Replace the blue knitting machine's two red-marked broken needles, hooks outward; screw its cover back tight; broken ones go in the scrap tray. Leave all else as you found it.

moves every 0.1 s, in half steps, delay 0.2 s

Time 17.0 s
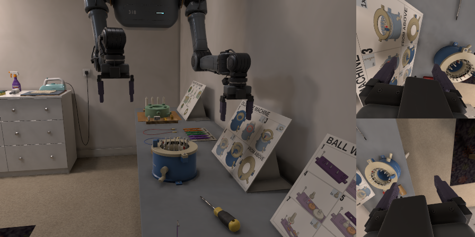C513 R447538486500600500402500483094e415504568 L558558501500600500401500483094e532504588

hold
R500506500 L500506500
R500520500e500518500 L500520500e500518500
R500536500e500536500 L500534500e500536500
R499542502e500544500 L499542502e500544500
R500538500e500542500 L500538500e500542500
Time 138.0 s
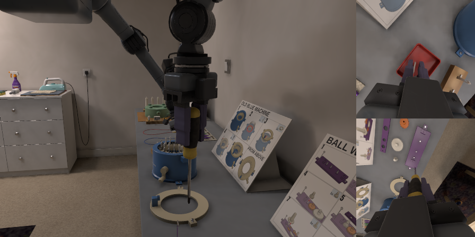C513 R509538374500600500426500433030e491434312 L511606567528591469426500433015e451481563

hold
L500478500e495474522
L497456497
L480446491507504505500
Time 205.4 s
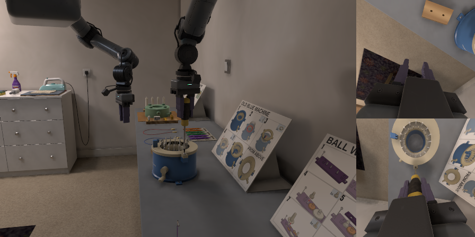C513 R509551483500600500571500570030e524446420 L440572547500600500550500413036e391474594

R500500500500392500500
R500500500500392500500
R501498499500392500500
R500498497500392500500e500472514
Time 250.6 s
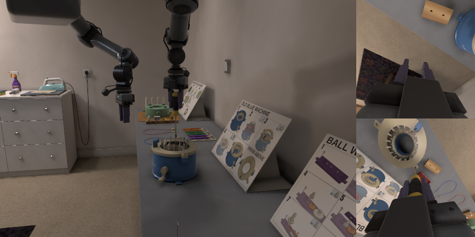C513 R500552532500600500415500553030e505455464 L440572547500600500550500413036e391473594

R497504500500608500500e497516497
R501504501500608503500e499508499
R501504501500608503500e499504499
R499504501500610500500e499500501
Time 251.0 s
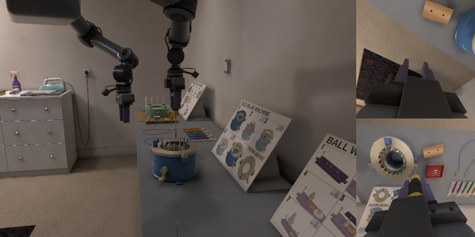C513 R500552532500600500481500598030e504459464 L440572547500600500550500413036e391473594

R500504500500608500500
R500504500500608500500e500504500
R500504500500608500500e500498500
R500504500500608500500e499502501
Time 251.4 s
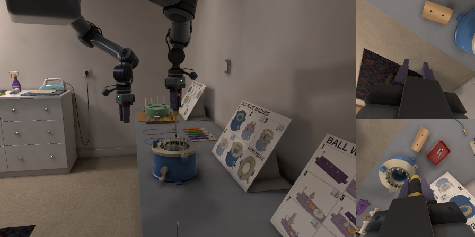C513 R500552532500600500559500581030e504459464 L440572547500600500550500413036e391473594

R500504500500608500500e500502500
R503504497501608501500e503504497
R503504497501610501500e503502497
R503502500499600501500
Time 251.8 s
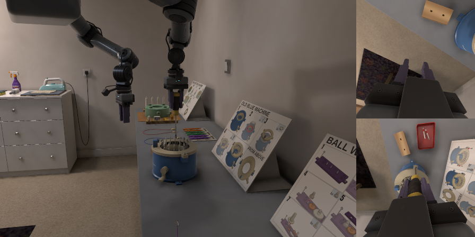C513 R500552533500600500599500513030e504459464 L440572547500600500550500413036e391473594

R503498500499546501500
R500492500500486500500
R500490500500438500500
R497494500501406499500e507470507
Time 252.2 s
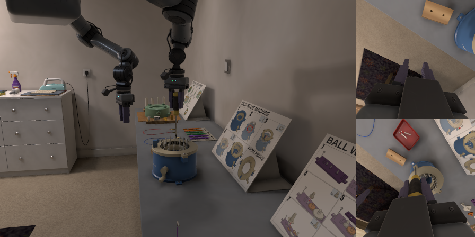C513 R500552533499600501594501465030e504459463 L440572547500600500550500413036e391473594

R497498500501394499500
R500500500500392500500
R497500500500392500500
R497498497501392499500
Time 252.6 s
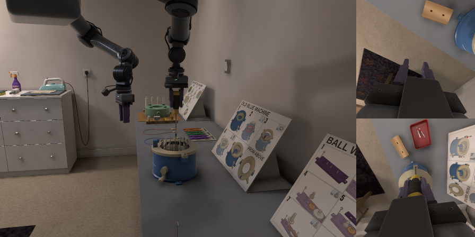C513 R500551532499600501594500535030e505453465 L440572547500600500550500413036e391473594

R499498499501392499500e502466510
R500500500500392500500
R500500500500392500500
R500500497501392499500
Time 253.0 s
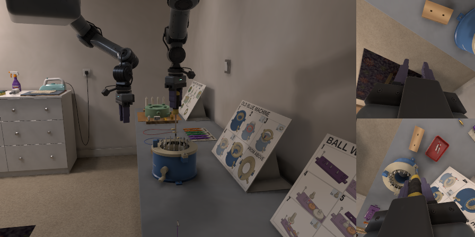C513 R499551532500600501537500593030e505447468 L440572547500600500550500413036e391473594

R500498497501392499500
R501498499500392500500
R503500500500392500500e493478507
R501500499501392499500e499488504
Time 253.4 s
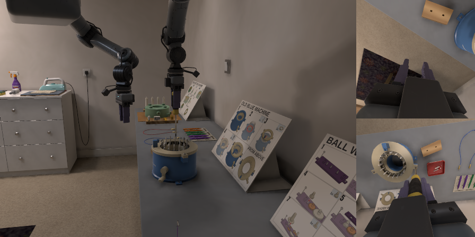C513 R499551532500600500456499590030e504440470 L440572547500600500550500413036e391473594

R499500499501392499500e501496496
R503498500500392500500e500498497
R503498500500392500500e500498500
R503500503500392500500e499504499
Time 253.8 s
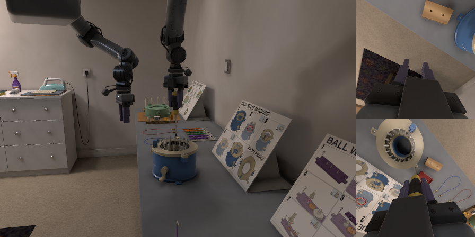C513 R500551532500600501404500527030e504439470 L440572547500600500550500413036e391473594

R501500501500392500500e500506500
R501500501500392500500e497498500
R501500499501392499500e501496499
R500500500501396499500e501500501
